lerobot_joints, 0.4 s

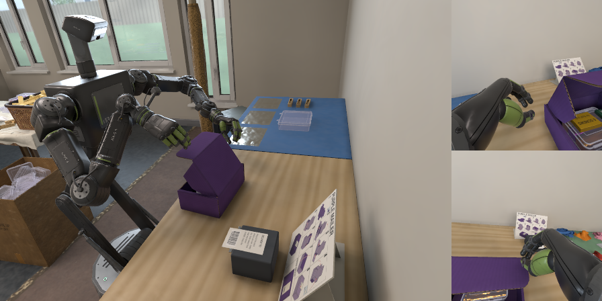R joints 47 22 -39 132 10 -109 76, 485 -90 262, 41 31 -86, 88 -39 27, 0, tips 15 42 122, 23 56 124, 6 55 124, -10 40 65, -22 39 59. L joints 48 68 -69 115 0 -20 109, 530 198 149, 40 -59 -70, -89 -8 -44, 12, tips 15 -33 124, 24 -60 125, 6 -60 125, -10 -40 66, -21 -39 60. Torso joints 419. Base. Camera 971 -784 658, -39 80 -46, 91 40 -8
{"right_j1.pos": 47.1, "right_j2.pos": 21.5, "right_j3.pos": -38.6, "right_j4.pos": 132.0, "right_j5.pos": 10.0, "right_j6.pos": -108.8, "right_j7.pos": 75.8, "right_grip.pos": 0, "right_thumb_x.pos": 15.3, "right_thumb_y.pos": 41.8, "right_thumb_z.pos": 122.3, "right_index_x.pos": 23.0, "right_index_y.pos": 55.9, "right_index_z.pos": 124.1, "right_middle_x.pos": 6.1, "right_middle_y.pos": 55.2, "right_middle_z.pos": 123.9, "right_ring_x.pos": -9.7, "right_ring_y.pos": 40.2, "right_ring_z.pos": 65.3, "right_little_x.pos": -21.5, "right_little_y.pos": 39.1, "right_little_z.pos": 59.1, "left_j1.pos": 48.3, "left_j2.pos": 68.1, "left_j3.pos": -69.2, "left_j4.pos": 114.7, "left_j5.pos": 0.4, "left_j6.pos": -20.5, "left_j7.pos": 108.7, "left_grip.pos": 12, "left_thumb_x.pos": 15.2, "left_thumb_y.pos": -33.1, "left_thumb_z.pos": 124.5, "left_index_x.pos": 24.0, "left_index_y.pos": -59.9, "left_index_z.pos": 125.3, "left_middle_x.pos": 6.3, "left_middle_y.pos": -59.8, "left_middle_z.pos": 124.9, "left_ring_x.pos": -9.6, "left_ring_y.pos": -40.4, "left_ring_z.pos": 66.1, "left_little_x.pos": -21.3, "left_little_y.pos": -38.6, "left_little_z.pos": 59.9, "t1.pos": 418.6, "forward.pos": 0.0, "left.pos": 0.0, "turn_left.pos": 0.0}

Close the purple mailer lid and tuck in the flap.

{"right_j1.pos": 53.7, "right_j2.pos": 16.0, "right_j3.pos": -45.1, "right_j4.pos": 127.4, "right_j5.pos": 15.2, "right_j6.pos": -112.7, "right_j7.pos": 69.1, "right_grip.pos": 0, "right_thumb_x.pos": 15.4, "right_thumb_y.pos": 40.1, "right_thumb_z.pos": 124.2, "right_index_x.pos": 24.0, "right_index_y.pos": 54.3, "right_index_z.pos": 125.4, "right_middle_x.pos": 6.1, "right_middle_y.pos": 52.0, "right_middle_z.pos": 125.0, "right_ring_x.pos": -9.8, "right_ring_y.pos": 39.9, "right_ring_z.pos": 65.8, "right_little_x.pos": -21.7, "right_little_y.pos": 39.3, "right_little_z.pos": 59.2, "left_j1.pos": 82.9, "left_j2.pos": 66.6, "left_j3.pos": -103.1, "left_j4.pos": 105.2, "left_j5.pos": 25.4, "left_j6.pos": -4.7, "left_j7.pos": 85.6, "left_grip.pos": 11, "left_thumb_x.pos": 15.2, "left_thumb_y.pos": -33.2, "left_thumb_z.pos": 124.4, "left_index_x.pos": 23.7, "left_index_y.pos": -59.7, "left_index_z.pos": 125.4, "left_middle_x.pos": 6.3, "left_middle_y.pos": -59.9, "left_middle_z.pos": 125.0, "left_ring_x.pos": -9.7, "left_ring_y.pos": -40.5, "left_ring_z.pos": 66.2, "left_little_x.pos": -21.1, "left_little_y.pos": -38.6, "left_little_z.pos": 60.0, "t1.pos": 418.7, "forward.pos": -0.1, "left.pos": 0.0, "turn_left.pos": 0.0}
